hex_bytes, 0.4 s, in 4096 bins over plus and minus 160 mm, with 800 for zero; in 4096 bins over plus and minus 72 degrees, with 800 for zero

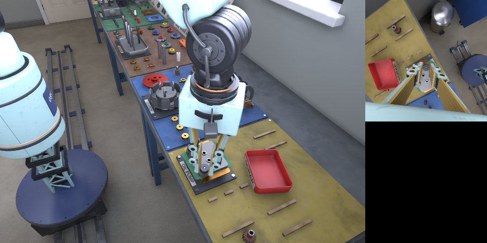R 59 499 360, 0 100 0, -97 0 26, 23. Camera 584, 0 69 72, 100 0 0

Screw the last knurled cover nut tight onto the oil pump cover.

7FD7FF804804800912C81
